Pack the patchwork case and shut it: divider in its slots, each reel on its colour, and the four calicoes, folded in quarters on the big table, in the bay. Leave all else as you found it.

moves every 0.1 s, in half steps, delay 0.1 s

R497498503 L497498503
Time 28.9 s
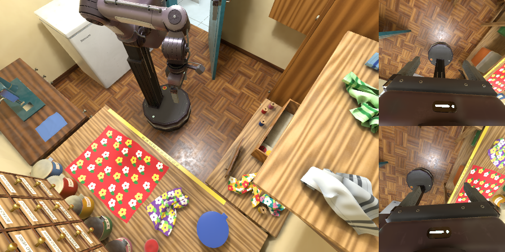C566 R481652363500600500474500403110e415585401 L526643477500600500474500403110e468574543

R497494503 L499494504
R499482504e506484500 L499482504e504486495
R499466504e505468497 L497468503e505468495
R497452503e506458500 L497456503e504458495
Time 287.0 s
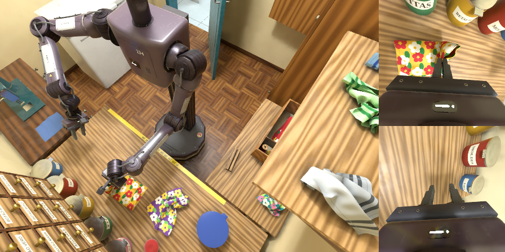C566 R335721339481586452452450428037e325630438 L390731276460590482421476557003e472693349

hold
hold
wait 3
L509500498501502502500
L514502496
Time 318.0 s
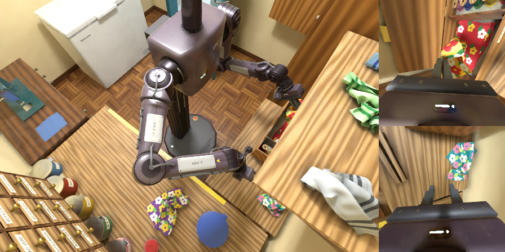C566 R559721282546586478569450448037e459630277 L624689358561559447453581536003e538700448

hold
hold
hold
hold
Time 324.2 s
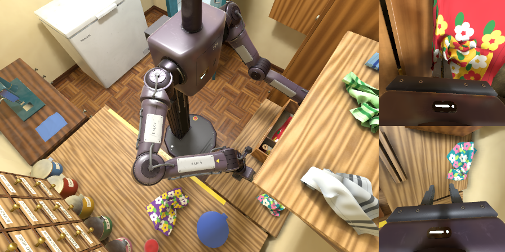C566 R558721281546586478569450448037e459630277 L665746349522595479424531558003e579676412

hold
hold
hold
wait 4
L495488505
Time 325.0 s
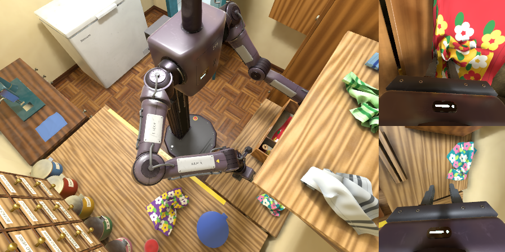C566 R558721281546586478569450448037e459630277 L665746349522595479424530558024e579676412

L492478508
L492468508
L489460509e488510499
L487454511
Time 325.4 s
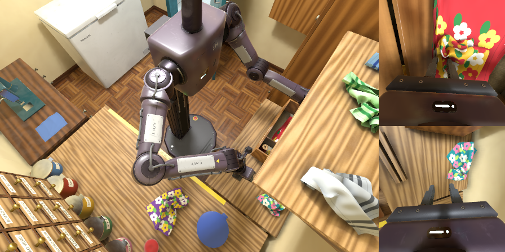C566 R558721281546586478569450448037e459630277 L664743350522595479424530558024e577679414

L484450512498500499503
L482450518
L477456523500500500506
L474458526
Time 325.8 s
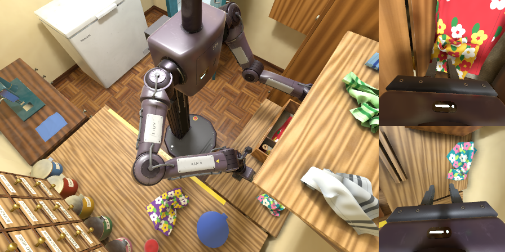C566 R558721281546586478569450448037e459630277 L661733352523595478424531558024e572683415

L472460525502500501500
L470460527
L471462527502498501503
L475466524
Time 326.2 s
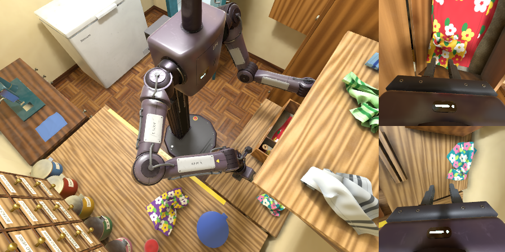C566 R558721281546586478569450448037e459630277 L655724357523595479425531558030e566688417

L479470521501500498500
L485480517
L488486511
hold
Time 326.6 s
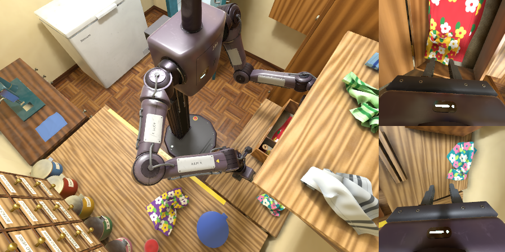C566 R558721281546586478569450448037e459630277 L650716362524595480424531558033e563690418

hold
hold
hold
L499498504
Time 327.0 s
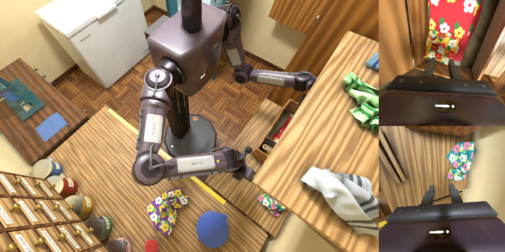C566 R558721281546586478569450448037e459630277 L649716363524595480424531558033e562690418

hold
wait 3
L501506498501500502497
L500514494503500505491
L499522487505500505500
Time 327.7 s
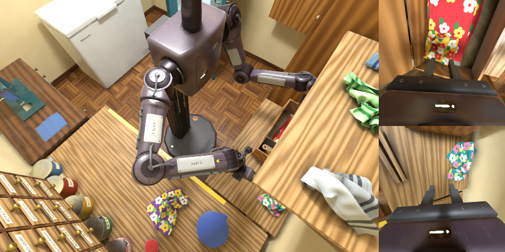C566 R558721281546586478569450448037e459630277 L650717362522596481424530558033e563690418

L499530481507500506483
L500536477508500508500
L500540477507500510493
L500538479508500508500
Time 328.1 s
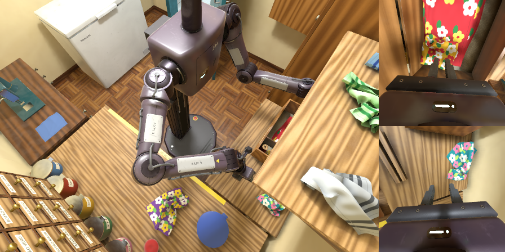C566 R558721281546586478569450448037e459630277 L650724357516598486422522559010e567687416

L499536481508500508500
L498534485508500508500
L497534487506500508500
L500536492503500505500
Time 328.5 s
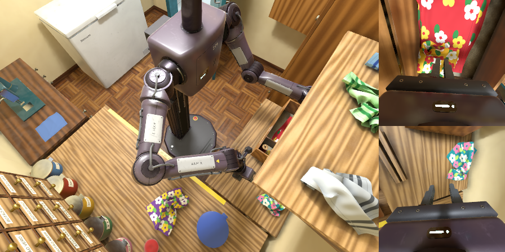C566 R558721281546586478569450448037e459630277 L650733353510599492421512560008e572682413

L500536494501500502503
L499536496501500502503
L499534498503500503503
L501532498503500503503
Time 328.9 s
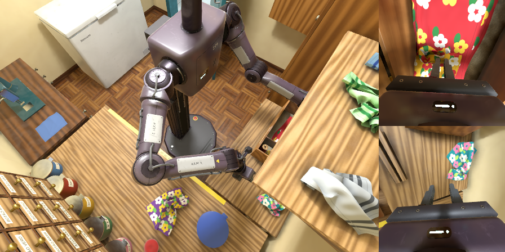C566 R558721281546586478569450448037e459630277 L650742351506600495421508560011e575679411

L500532500501500502496
L500528500501500502500
L500522500
L498514501
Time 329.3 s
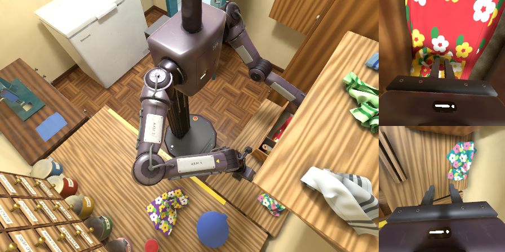C566 R558721281546586478569450448037e459630277 L651749350504600497421505561012e579674408

L495508503500500500500
L495502503
L497498503500500500496
hold
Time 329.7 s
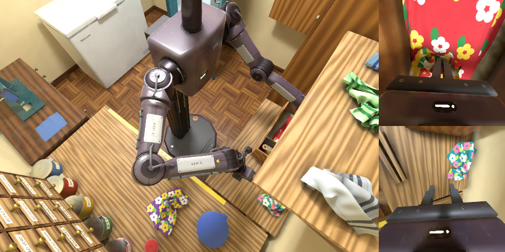C566 R558721281546586478569450448037e459630277 L651751350504600497421505561002e580672407

L496498505500500500505
L496498505
hold
hold
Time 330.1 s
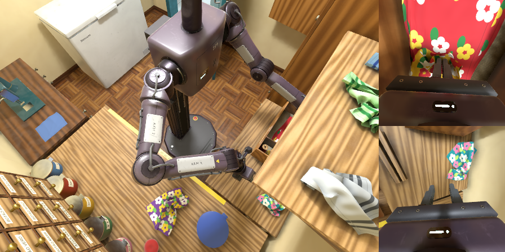C566 R558721281546586478569450448037e459630277 L651751350504600497421505561003e580672407

hold
hold
hold
L495496505
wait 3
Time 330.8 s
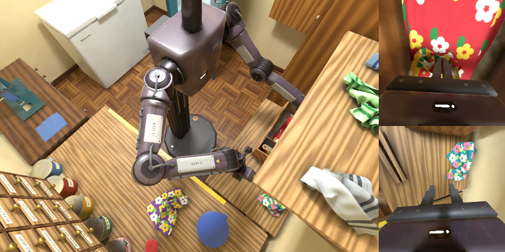C566 R558721281546586478569450448037e459630277 L650751350504600497421505560003e579672407

L495498503500500500507
L495498503499500502521
L493496504
L492496506500500500534
L490498507
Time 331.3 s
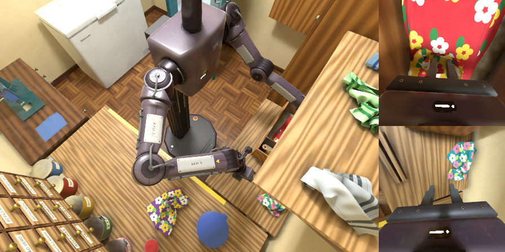C566 R558721281546586478569450448037e459630277 L650751350503600497420504560029e580672407

L490498506500500500522
L490498506
L490496506500500500520
L490498506
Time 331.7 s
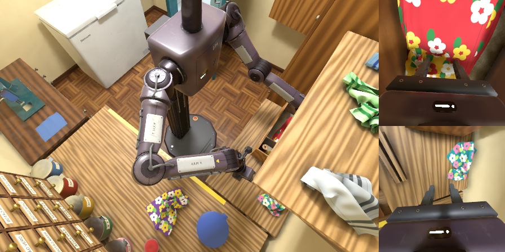C566 R558721281546586478569450448037e459630277 L648751350503600497421504561065e578674408

L490498506499500502515
hold
L495498505502500501505
L495498505
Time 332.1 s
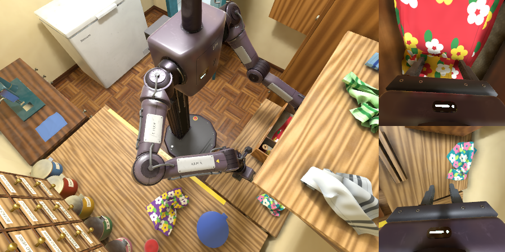C566 R558721281546586478569450448037e459630277 L647751351503600497421504561092e577676409

L495496505
hold
hold
hold
L497492503498500499497
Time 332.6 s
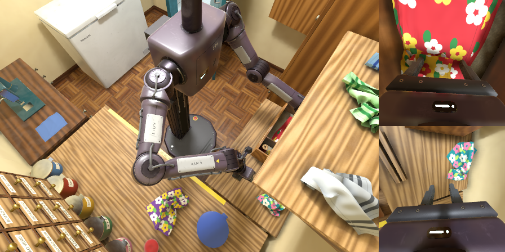C566 R558721281546586478569450448037e459630277 L646750351502600498421503561092e576676409

L496484505498500499493
L495474509499500498500
L497466510497500497486
L499464512497500497500
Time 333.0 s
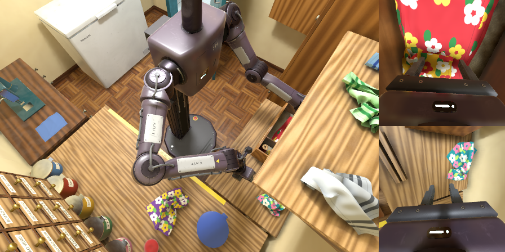C566 R558721281546586478569450448037e459630277 L646748351503600497421504561087e575679410

L498462514497500495487
L499460516496500493500
L501458519494500492487
L502458521492500492500
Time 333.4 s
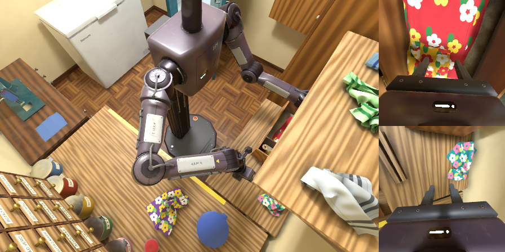C566 R558721281546586478569450448037e459630277 L646739354508600494421509560065e571683414

L502458523492502492492
L500464521494502492500
L502470515495500495496
L501480511497500497500
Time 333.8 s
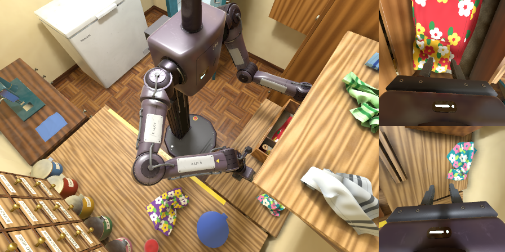C566 R558721281546586478569450448037e459630277 L647731358513599489422517560044e566688417

L500486508497500497500
L498492506
hold
hold
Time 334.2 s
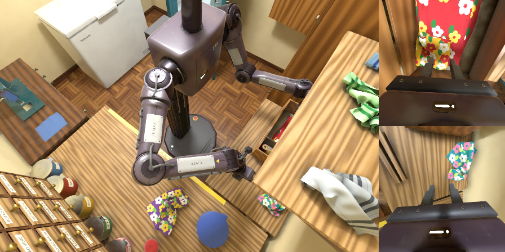C566 R558721281546586478569450448037e459630277 L647727360516598487423521560040e565689418

hold
hold
hold
L501500502
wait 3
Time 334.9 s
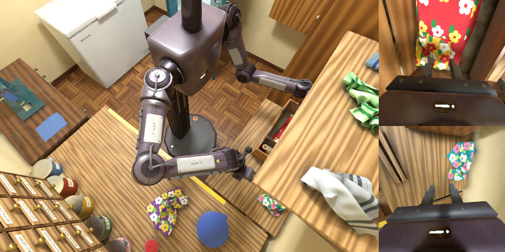C566 R558721281546586478569450448037e459630277 L647727360516598487422521560040e565689418

L501504502502500501500
L506512502503500503506
L512520501505500505500
L516526501505500505511
L518532501506500508500
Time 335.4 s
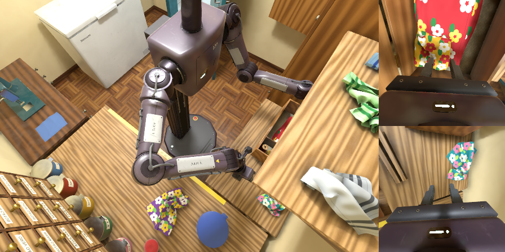C566 R558721281546586478569450448037e459630277 L649730360514598489422518560040e568687417

L518534503506500508516
L518534503506498508500
L518534503506498508500
L512530501505500505500
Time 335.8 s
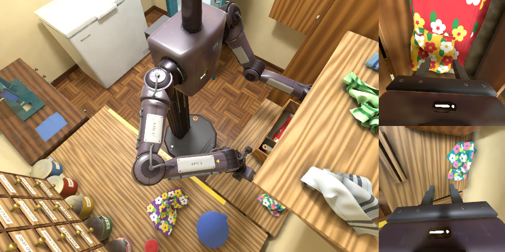C566 R558721281546586478569450448037e459630277 L653738359508600494421509560056e575681415

L506526502503500503500
L504524501501500502500
L502524501501500502500
L502524501
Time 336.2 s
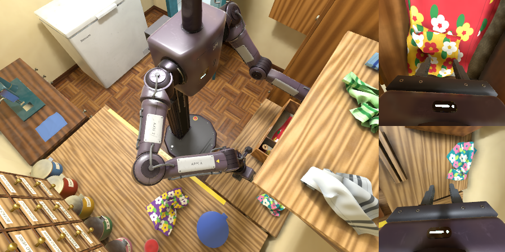C566 R558721281546586478569450448037e459630277 L656745359504600497420505560056e580675412

L502522501502500501500
L499518504501500502500
L496514505501500502500
L489508509
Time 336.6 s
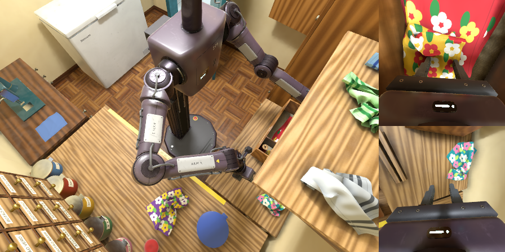C566 R558721281546586478569450448037e459630277 L657751359502600499420502560056e584668409

L484498512
L484498514
L484498512
L487498509e489512501
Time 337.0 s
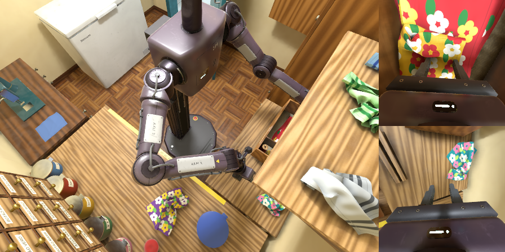C566 R558721281546586478569450448037e459630277 L656752360502600499420502560056e583671411

L492498506e495504496
L495498505
hold
hold
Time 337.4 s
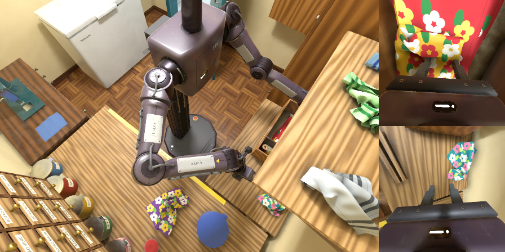C566 R558721281546586478569450448037e459630277 L654752361502600499420502560056e580675412

hold
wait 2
L495496505
hold
hold
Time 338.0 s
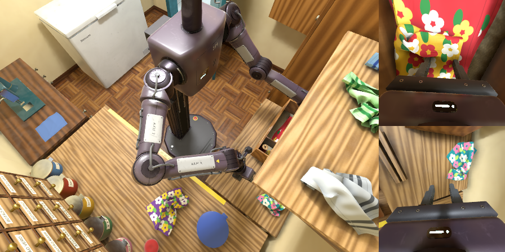C566 R558721281546586478569450448037e459630277 L654752361502600499420502560056e580675412

hold
hold
L498488501500500500497
L495478503498500499495
L495466503
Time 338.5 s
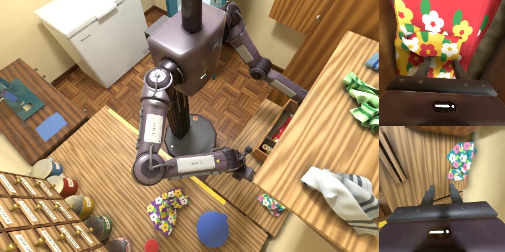C566 R558721281546586478569450448037e459630277 L654750361502600499420502560056e580676412

L493456504499502498500
L491448502497502495500
L487448501495500496495
L482446497493500494500
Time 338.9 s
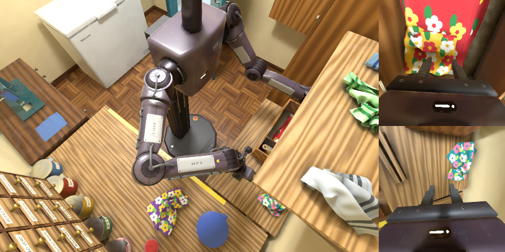C566 R558721281546586478569450448037e459630277 L652740361504600497421505561047e576680414

L479446494493500490496
L475450493491500489500
L471452492491500489497
L468456489493498490500
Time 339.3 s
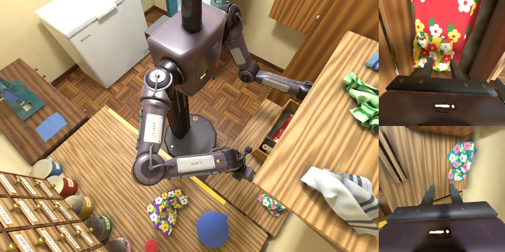C566 R558721281546586478569450448037e459630277 L648729359512599491422515560039e569686416

L465462486493496490500
L461468483495492488500
L458474480497490489496
L456478479496490491500
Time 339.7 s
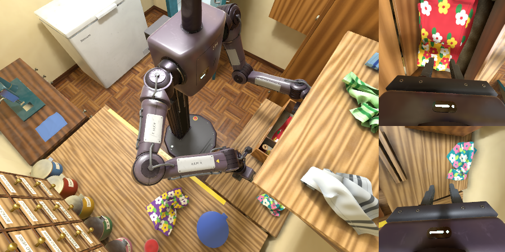C566 R558721281546586478569450448037e459630277 L640721356521597487421525556035e562691419

L456480479496490491500
L461482483496490493500
L466484486496492493500
L476490489497494495500
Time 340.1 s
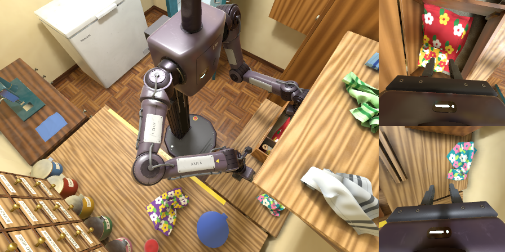C566 R558721281546586478569450448037e459630277 L631717351528595486419531550035e559694423

L485492494499496498500
L492494498
hold
hold
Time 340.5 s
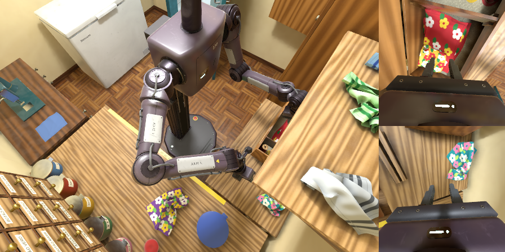C566 R558721281546586478569450448037e459630277 L628716349531594486418534546035e558694425

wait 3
L501500502
L503500503
hold
hold
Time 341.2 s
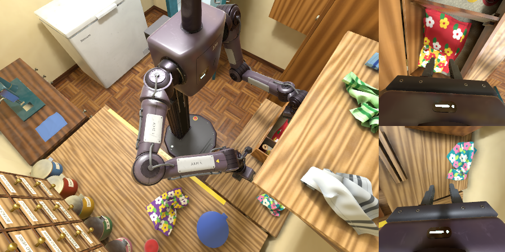C566 R558721281546586478569450448037e459630277 L628716349531594486418534547035e559694425

hold
B502500496
B506499484
B513499467
B519498452
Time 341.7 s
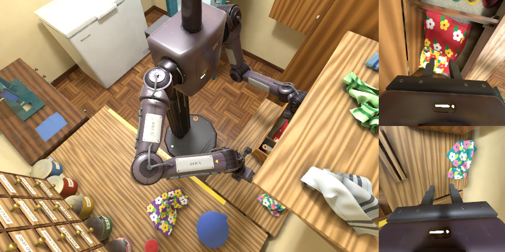C566 R557720280546586477568449447037e457630277 L628716346531594485419534548035e560694422

B523497442
B525496436
B526497435
B524497439
